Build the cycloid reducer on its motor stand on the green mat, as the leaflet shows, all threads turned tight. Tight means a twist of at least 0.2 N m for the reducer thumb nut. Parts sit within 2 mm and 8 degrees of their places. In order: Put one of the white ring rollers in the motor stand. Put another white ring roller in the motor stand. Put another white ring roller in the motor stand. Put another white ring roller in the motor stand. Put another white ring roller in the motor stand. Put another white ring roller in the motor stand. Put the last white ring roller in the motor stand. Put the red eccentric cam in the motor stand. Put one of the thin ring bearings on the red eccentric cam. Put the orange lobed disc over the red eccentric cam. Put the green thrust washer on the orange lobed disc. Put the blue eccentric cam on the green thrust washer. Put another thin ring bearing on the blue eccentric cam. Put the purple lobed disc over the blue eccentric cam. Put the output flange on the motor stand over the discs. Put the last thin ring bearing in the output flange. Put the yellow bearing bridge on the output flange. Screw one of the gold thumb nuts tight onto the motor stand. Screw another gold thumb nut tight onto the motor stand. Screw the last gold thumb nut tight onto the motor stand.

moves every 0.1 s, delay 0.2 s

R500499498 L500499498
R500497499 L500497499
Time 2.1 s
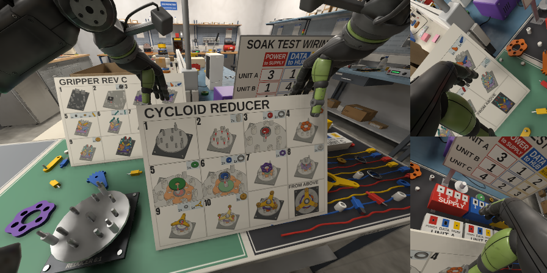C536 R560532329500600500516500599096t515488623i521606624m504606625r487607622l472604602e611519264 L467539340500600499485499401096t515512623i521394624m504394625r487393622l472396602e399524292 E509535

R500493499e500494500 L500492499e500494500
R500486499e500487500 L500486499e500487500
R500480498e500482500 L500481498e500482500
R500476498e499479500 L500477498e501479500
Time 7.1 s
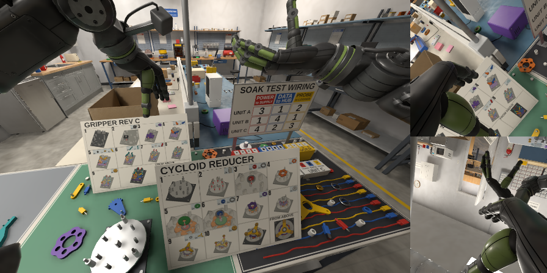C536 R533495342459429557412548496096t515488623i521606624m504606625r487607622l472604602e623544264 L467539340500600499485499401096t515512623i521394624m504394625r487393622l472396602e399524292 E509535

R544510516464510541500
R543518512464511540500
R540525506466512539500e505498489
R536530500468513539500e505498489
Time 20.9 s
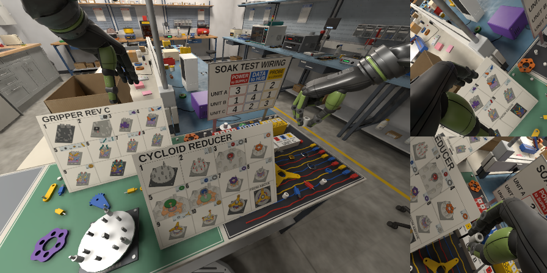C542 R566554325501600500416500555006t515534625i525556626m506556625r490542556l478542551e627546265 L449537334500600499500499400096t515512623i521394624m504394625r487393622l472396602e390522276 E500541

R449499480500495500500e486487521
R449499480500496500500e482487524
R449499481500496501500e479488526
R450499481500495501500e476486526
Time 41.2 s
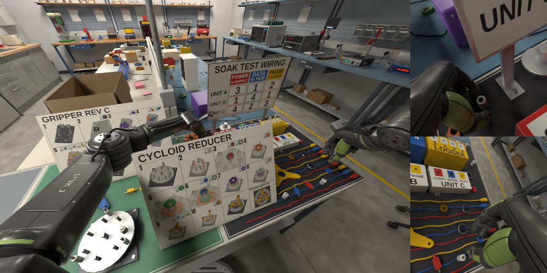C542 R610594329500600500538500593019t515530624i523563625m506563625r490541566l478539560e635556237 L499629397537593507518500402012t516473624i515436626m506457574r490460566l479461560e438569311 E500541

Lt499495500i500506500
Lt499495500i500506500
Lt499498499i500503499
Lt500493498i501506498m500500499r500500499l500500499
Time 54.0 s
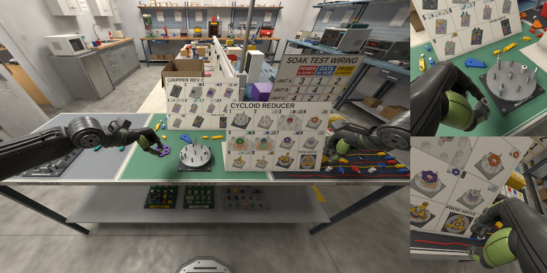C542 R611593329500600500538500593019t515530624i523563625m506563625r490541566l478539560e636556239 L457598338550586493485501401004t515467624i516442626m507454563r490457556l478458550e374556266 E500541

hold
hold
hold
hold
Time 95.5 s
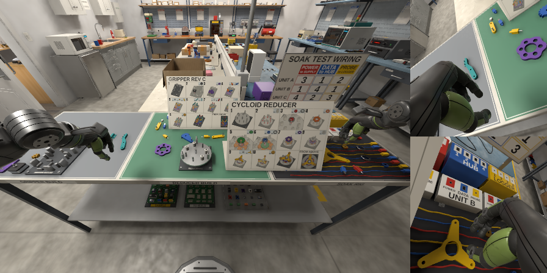C542 R654601361500600500536500593019t515530624i524564626m506564626r490540566l479539559e629553263 L414594330500600500514500401012t515472625i515434626m506456574r490460566l479461559e368557248 E500541

hold
hold
hold
B500499500
B500494502
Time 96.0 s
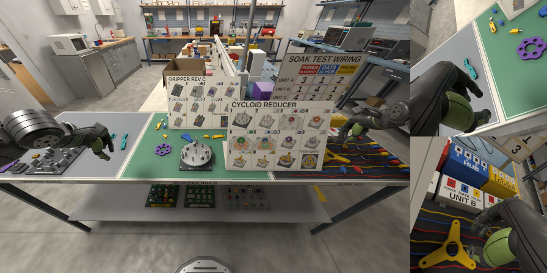C542 R653601361500600500535500594019t515530624i524564626m506564626r490540566l479539559e629554263 L414594330500600500514500401012t515472625i515434626m506456574r490460566l479461559e368557248 E500541

B501487505
B501480507
B501473509
B502467511
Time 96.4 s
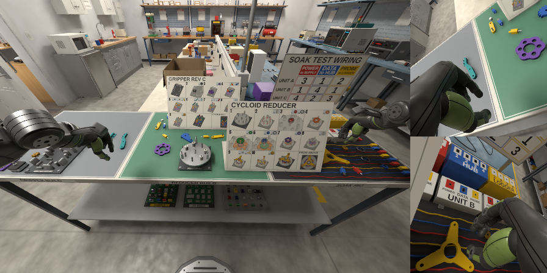C542 R654601361500600500535500593019t515530624i524564626m506564626r490540566l479539559e629554263 L415595330501600500514500401012t515472625i515434626m506456574r490460566l479461559e368557248 E500541

B502461513
B502455515
R501499499 B503451517
B504447518
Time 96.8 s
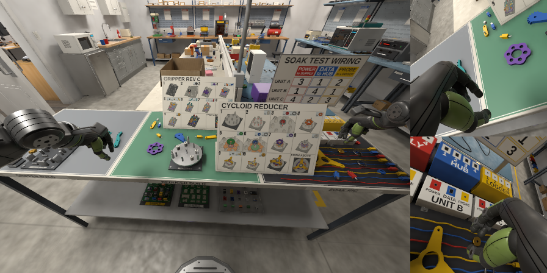C542 R654601361500600500536500593019t515530624i524564626m506564626r490540566l479539559e627554263 L415595330500600500514500401012t515472625i515434626m506456574r490460566l479461560e366557249 E500541

B504443519
B504440520
B504437522
B504437522
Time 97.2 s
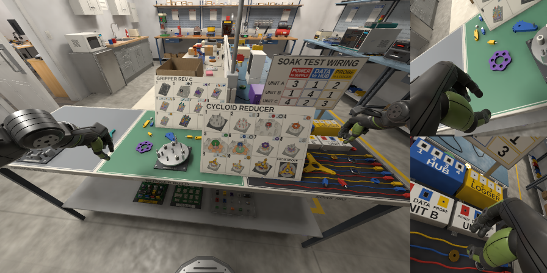C542 R654601361500600500536500593019t515530624i524564626m506564626r490540566l479539559e626554262 L415595330500600500514500401012t515472625i515434626m506456574r490460566l479461560e365557249 E500541

B504437522
B504437521
B504438521
B504440521
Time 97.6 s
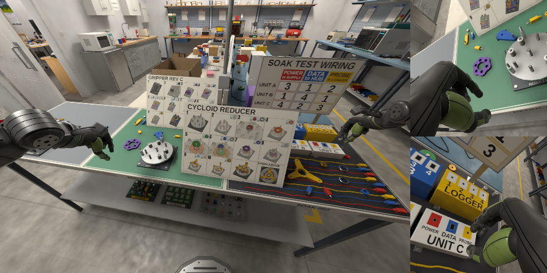C542 R653601361500600500535500593019t515530624i524564626m506564626r490540566l479539559e625554263 L414594330500600500514500401012t515472625i515434626m506456574r490460566l479461559e365557249 E500541

B503443520
B503445518
B503450517
B503455515
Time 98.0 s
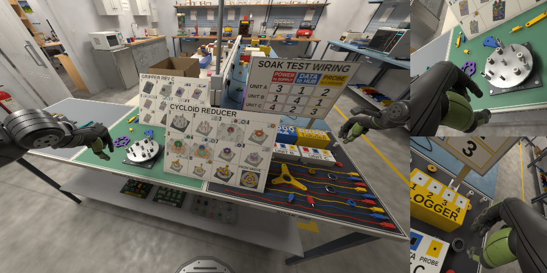C542 R653601361500600500535500594019t515530624i524564626m506564626r490540566l479539559e626554263 L414594330500600500514500401012t515472625i515434626m506456574r490460566l479461560e365557249 E500541

B502460513
B502466512
B502472510
B501479507
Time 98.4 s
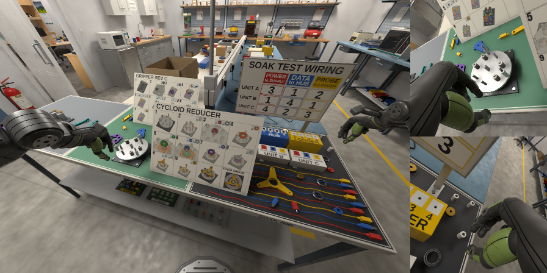C542 R653601361500600500535500594019t515530624i524564626m506564626r490540566l479539559e626553263 L414594330500600500514500401012t515472625i515434626m506456574r490460566l479461559e366557248 E500541

B500486505
B500493503
hold
hold
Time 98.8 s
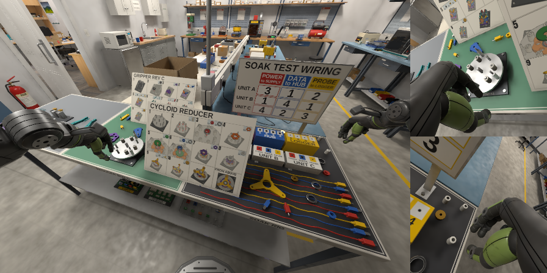C542 R653601361500600500535500594019t515530624i524564626m506564626r490540566l479539559e628553263 L414594330500600500514500401012t515472625i515434626m506456574r490460566l479461559e367557247 E500541

hold
hold
hold
hold
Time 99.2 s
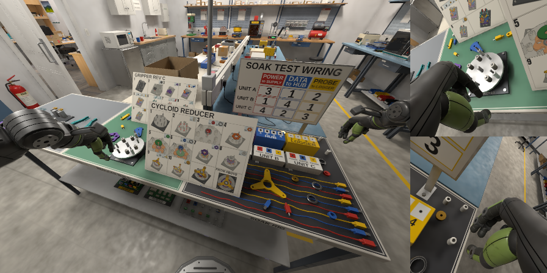C542 R654601361500600500535500593019t515530624i524564626m506564626r490540566l479539559e629553263 L415595330500600500514500401012t515472625i515434626m506456574r490460566l479461559e369557248 E500541

hold
hold
R499508499t500496500i500504500m500504500
R499519500
R500526500t500496500
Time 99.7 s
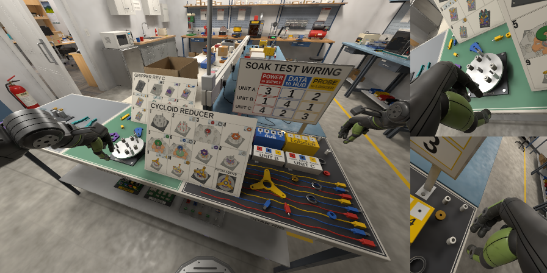C542 R653601361500600500535500594019t515530624i524564626m506564626r490540566l479539559e629554264 L414594330500600500514500401012t515472625i515434626m506456574r490460566l479461559e368557248 E500541

R500528501
R500524501
R499516500
R499507499
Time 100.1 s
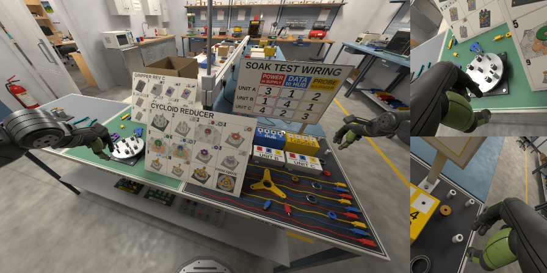C542 R654612361500600500535500593027t515526624i524568626m506568626r490540566l479539559e628557265 L414594330500600500514500401012t515472625i515434626m506456574r490460566l479461559e368557248 E500541

hold
hold
hold
hold
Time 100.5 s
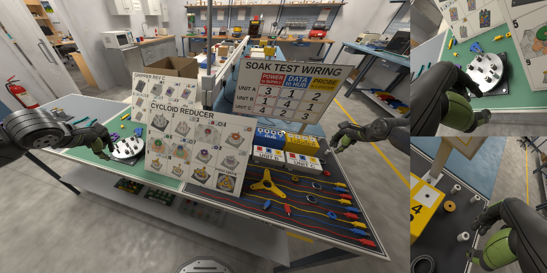C542 R654617362500600500535500593028t515525624i524568626m506568626r490540566l479539559e628558265 L414594330500600500514500401012t515472625i515434626m506456574r490460566l479461559e368557248 E500541

hold
R500498498
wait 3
R497504504
R495511508
R495515507
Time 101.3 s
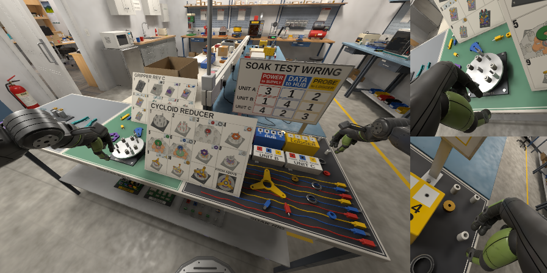C542 R654617361500600500536500593028t515525624i524568626m506568626r490540566l479539559e628558265 L414594330500600500514500401012t515472625i515434626m506456574r490460566l479461559e368557248 E500541

R498515503
R499512500
R499509499
R499504499
